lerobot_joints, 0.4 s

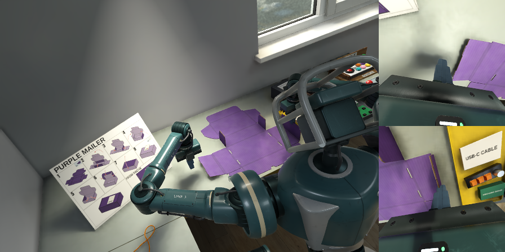R joints 91 39 -86 90 -89 94 -137, 507 -185 872, 1 1 -100, 14 -99 -1, 0. L joints 82 66 -77 105 -92 96 -133, 441 329 857, 1 -1 -100, 14 -99 1, 0. Torso joints 274. Base. Camera -367 358 1698, 79 -6 -61, -22 -96 -19
{"right_j1.pos": 90.9, "right_j2.pos": 38.9, "right_j3.pos": -85.7, "right_j4.pos": 90.1, "right_j5.pos": -89.0, "right_j6.pos": 94.0, "right_j7.pos": -136.8, "right_grip.pos": 0, "left_j1.pos": 81.8, "left_j2.pos": 65.5, "left_j3.pos": -76.8, "left_j4.pos": 105.1, "left_j5.pos": -91.7, "left_j6.pos": 95.8, "left_j7.pos": -132.8, "left_grip.pos": 0, "t1.pos": 273.6, "forward.pos": 0.0, "left.pos": 0.0, "turn_left.pos": 0.0}

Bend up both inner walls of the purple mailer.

{"right_j1.pos": 92.9, "right_j2.pos": 38.1, "right_j3.pos": -85.0, "right_j4.pos": 88.9, "right_j5.pos": -87.9, "right_j6.pos": 96.8, "right_j7.pos": -137.1, "right_grip.pos": 0, "left_j1.pos": 81.9, "left_j2.pos": 65.5, "left_j3.pos": -76.8, "left_j4.pos": 105.1, "left_j5.pos": -91.7, "left_j6.pos": 95.9, "left_j7.pos": -132.8, "left_grip.pos": 0, "t1.pos": 273.9, "forward.pos": -0.1, "left.pos": 0.0, "turn_left.pos": 0.0}
